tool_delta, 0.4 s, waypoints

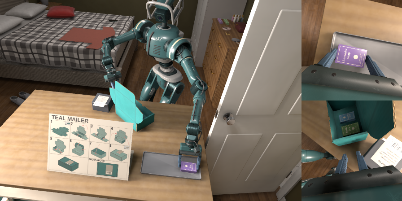R -179 849 1197, 35 85 -40, -75 0 -66, 28. L 269 950 663, -2 90 -44, -99 4 12, 87. Base. Camera 973, 4 61 79, 100 -7 0

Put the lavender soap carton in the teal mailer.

R500501500 L499498502496500498494 B500500499
